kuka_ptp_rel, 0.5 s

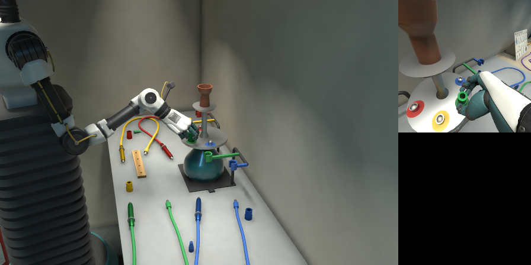R joints 11 16 104 -12 -75 84, 524 -379 224, 51 17 -84, 32 -95 0, 27, tips 15 25 124, 24 67 125, 6 67 125, -10 41 58, -22 41 52. Torso joints 432. Base. Camera -152 -1603 922, 45 77 -44, 87 -50 1

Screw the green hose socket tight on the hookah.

PTP_REL {A1 -1.33, A2 22.34, A3 -3.53, A4 52.62, A5 14.56, A6 -37.75}
GRIP(26.8)
SET_index({index_x -1.0, index_y 0.6, index_z -0.2})
SET_ring({ring_x 0.1, ring_y -0.9, ring_z 4.7})
SET_little({little_x 0.3, little_y -1.3, little_z 4.4})
